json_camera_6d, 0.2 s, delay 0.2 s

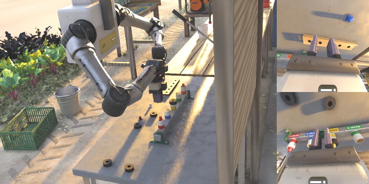R 99 36 1679, 11 91 40, 38 -41 83, 12. L 136 -74 2028, 11 91 40, 38 -41 83, 30. Camera 837, -12 -91 -40
{"right": {"position": [0.099, 0.036, 1.679], "rotation": [-0.917, -0.062, 0.394, 0.383, -0.414, 0.826], "gripper": 0.012}, "left": {"position": [0.136, -0.074, 2.028], "rotation": [-0.920, -0.058, 0.389, 0.376, -0.412, 0.830], "gripper": 0.030}}

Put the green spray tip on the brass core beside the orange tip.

{"right": {"position": [0.176, -0.010, 1.728], "rotation": [-0.916, -0.056, 0.397, 0.383, -0.413, 0.826], "gripper": 0.010}, "left": {"position": [0.116, -0.088, 2.104], "rotation": [-0.920, -0.059, 0.388, 0.376, -0.413, 0.829], "gripper": 0.030}}
